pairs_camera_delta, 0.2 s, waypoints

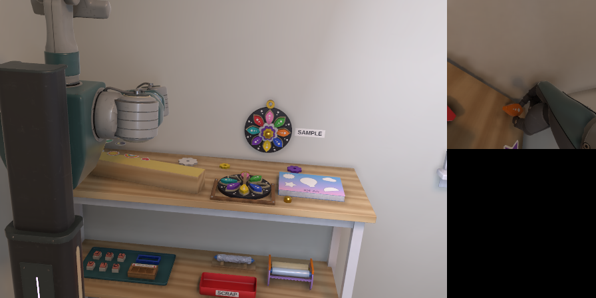R -580 -25 1725, -2 80 60, -95 -21 24, 12, tips 16 28 124, 15 65 126, 7 44 66, -10 42 59, -21 40 54. Base. Camera 639, 5 -94 -34

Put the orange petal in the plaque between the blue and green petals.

position x=-3 y=+2 z=-7 rotation rx=-0.6 ry=+3.6 rz=+2.8 grip=-12 thumb thumb_x=+0 thumb_y=+6 thumb_z=-2 index index_x=+1 index_y=-7 index_z=-2 middle middle_x=+0 middle_y=+0 middle_z=+0 ring ring_x=+0 ring_y=+1 ring_z=-1 little little_x=+1 little_y=+0 little_z=-1
